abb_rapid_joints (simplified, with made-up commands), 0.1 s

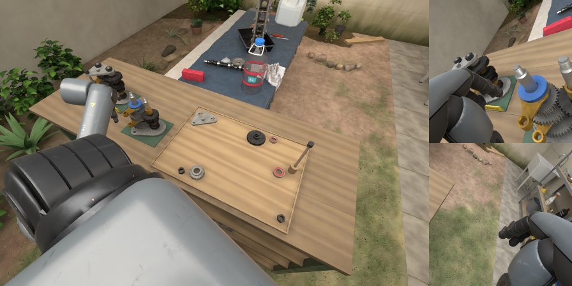R joints 5 135 -29 134 70 -17 63, 486 -380 331, 0 0 -100, 100 0 0, 96, tips 17 -13 122, 29 106 123, 6 107 125, -18 107 121. L joints -25 24 50 109 25 -66 18, 237 723 195, 8 8 -99, -52 -85 -10, 69, tips 17 12 122, 29 -103 124, 6 -44 75, -13 -40 67. Torso joints 815. Base. Head 43 54. Camera 104 50 721, 43 40 -81, 68 -73 0
T_ROB_R: MoveAbsJ [4.9,135.2,-28.6,134.0,69.6,-17.1,62.5], v10, fine, tool0;
T_ROB_R: g_MoveTo 96.0;
T_ROB_R: Set_thumb [16.8,-12.7,121.9];
T_ROB_R: Set_index [29.1,106.0,123.5];
T_ROB_R: Set_middle [5.6,107.0,124.6];
T_ROB_R: Set_ring [-18.0,106.8,121.1];
T_ROB_L: MoveAbsJ [-25.3,23.8,50.5,108.8,25.0,-66.3,18.1], v10, fine, tool0;
T_ROB_L: g_MoveTo 69.3;
T_ROB_L: Set_thumb [16.7,12.3,122.0];
T_ROB_L: Set_index [28.8,-103.2,124.4];
T_ROB_L: Set_middle [5.6,-43.7,75.0];
T_ROB_L: Set_ring [-13.1,-40.4,66.5];
Set_torso [815.3];
Set_base [0.0,0.0,0.0];
Set_head [43.1,53.9];

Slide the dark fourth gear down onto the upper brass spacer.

T_ROB_R: MoveAbsJ [4.9,135.2,-28.7,134.0,69.6,-17.1,62.5], v10, fine, tool0;
T_ROB_L: MoveAbsJ [-25.4,25.3,51.5,111.6,27.7,-69.9,18.3], v150, fine, tool0;
T_ROB_L: g_MoveTo 54.5;
T_ROB_L: Set_thumb [16.7,1.2,123.6];
T_ROB_L: Set_index [27.7,-92.1,125.1];
T_ROB_L: Set_middle [5.6,-43.5,75.0];
T_ROB_L: Set_ring [-13.2,-40.5,66.3];
